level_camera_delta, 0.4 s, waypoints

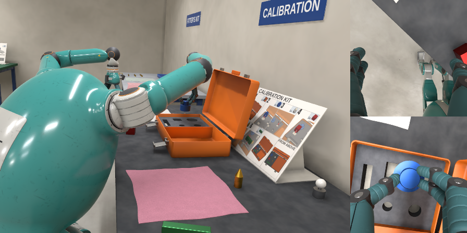R 73 288 1434, -9 93 36, 90 -8 43, 23, tips 0 -20 145, 12 20 146, -12 20 146. L -304 310 1432, 0 100 0, 79 0 -61, 126, tips 0 75 145, 12 -74 147, -12 -74 147. Base. Camera 441, 2 25 97, 100 -7 0

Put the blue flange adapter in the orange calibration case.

R538511504500500500485t500515494i500488496m500488496 L500500500 B500500500
